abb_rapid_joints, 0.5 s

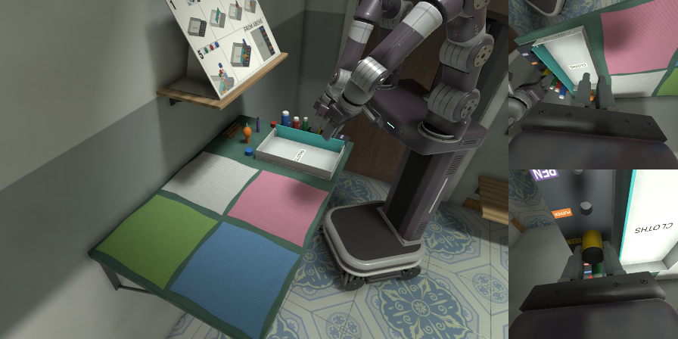R joints -30 8 40 112 -53 21 117, 368 -83 69, 25 -18 -95, 59 81 0, 36. L joints 12 15 5 112 30 47 -96, 441 188 216, 16 -34 -93, 90 45 -1, 15. Torso joints 662. Base. Camera 794 890 704, -13 -76 -64, -98 18 -1
T_ROB_R: MoveAbsJ [-30.1,7.7,40.2,111.7,-53.1,20.5,116.6], vmax, fine, tool0;
T_ROB_R: g_MoveTo 35.9;
T_ROB_L: MoveAbsJ [12.2,14.7,4.6,112.1,29.8,47.2,-96.0], vmax, fine, tool0;
T_ROB_L: g_MoveTo 15.0;
Set_torso [661.8];
Set_base [0.0,0.0,0.0];

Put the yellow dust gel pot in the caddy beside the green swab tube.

T_ROB_R: MoveAbsJ [-28.7,9.9,38.9,111.8,-51.1,19.0,113.6], vmax, fine, tool0;
T_ROB_R: g_MoveTo 31.0;
